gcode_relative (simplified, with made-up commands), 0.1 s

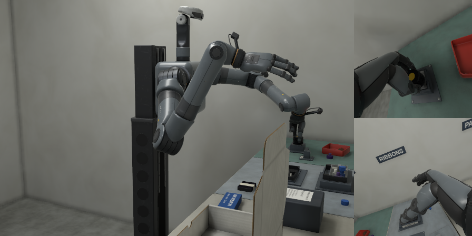R 489 -317 1186, 56 65 -51, 80 -58 14, 96, tips 17 -13 122, 29 106 123, 6 107 125, -18 107 121. L 571 257 843, 0 0 -100, 15 -99 0, 41, tips 17 -18 123, 26 -76 124, 6 -75 124, -13 -40 63. Base. Camera 543 -1565 1232, -31 94 -17, 95 32 0

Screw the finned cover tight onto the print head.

T2 G91 G1 X0.1 Y-0.8 Z-1.1 A-0.1 B0.4 C-10.2 S26.2
